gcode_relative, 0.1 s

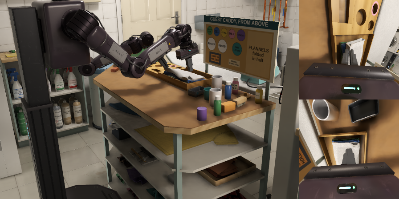R 666 -98 103, 21 0 -98, -98 0 -21, 0. L 639 109 81, 56 0 -83, 83 0 56, 4. Base. Camera -285 -1427 528, 44 83 -34, 88 -48 -4

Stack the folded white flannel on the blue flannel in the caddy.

T2 G91 G1 X-2.4 Y0.2 Z-1.5 A-0.1 B-0.5 C0.0 S1.2
